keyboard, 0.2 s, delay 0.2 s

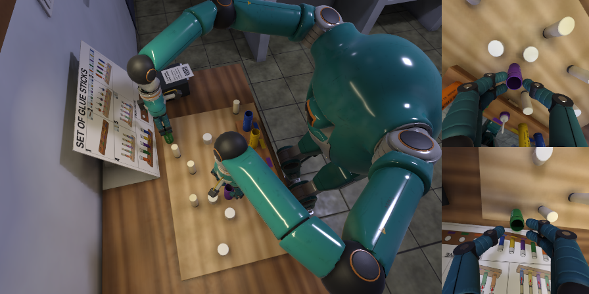R -202 669 464, 1 100 -1, 39 -1 -92, 35, tips 0 -27 145, 12 25 146, -12 26 147. L 14 689 252, 0 100 0, -79 0 61, 24, tips 0 21 145, 12 -21 146, -12 -20 146. Base. Camera 780, -1 87 49, 100 1 0

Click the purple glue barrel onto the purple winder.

L> x21 thumb 0 -15 -6 index 0 11 -4 middle 0 11 -4
